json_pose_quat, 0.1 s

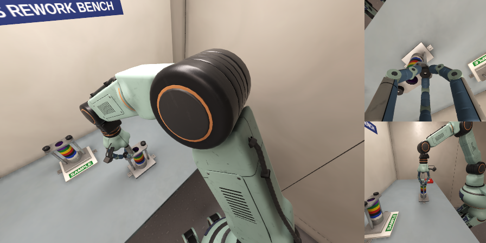R 426 267 1017, 1 1 -100, 78 63 1, 19, tips 0 -17 147, 15 9 147, -15 9 146. Base. Camera 47 175 1515, 64 -31 -70, -43 -90 0
{"arm": {"position": [0.426, 0.267, 1.017], "rotation": [0.002, 0.431, 0.902, 0.005], "gripper": 0.019, "thumb": [0.000, -0.017, 0.147], "index": [0.015, 0.009, 0.147], "middle": [-0.015, 0.009, 0.146]}, "base": [0.000, 0.000, 0.000]}

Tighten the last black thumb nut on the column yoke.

{"arm": {"position": [0.426, 0.267, 1.018], "rotation": [0.004, 0.647, 0.763, 0.005], "gripper": 0.004, "thumb": [0.000, -0.005, 0.141], "index": [-0.003, -0.001, 0.137], "middle": [0.000, 0.000, 0.138]}}
